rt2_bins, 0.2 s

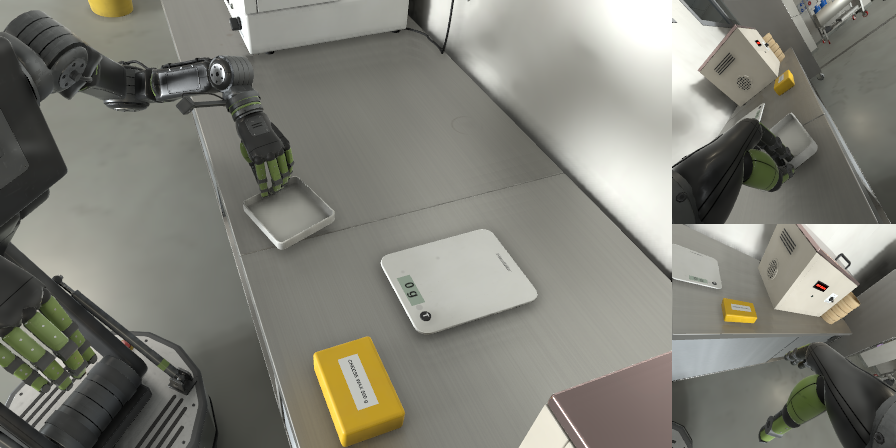R 365 -139 240, 0 0 -100, 100 0 0, 96, tips 15 -12 123, 21 106 124, 4 106 125, -13 107 122, -28 104 102. L 334 346 42, 21 -14 -97, -80 54 -25, 0, tips 16 -38 124, 22 -51 126, 4 -51 124, -12 -49 122, -28 -49 109. Camera 780 -290 737, -30 63 -72, 90 43 0

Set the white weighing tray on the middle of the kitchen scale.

0 128 128 128 128 128 128 0 128 128 128 128 128 128 128 128 128 128 128 128 128 128 128 136 127 153 128 128 148 255 128 128 128 128 128 128 128 128 128 128 128 128 128 128 128
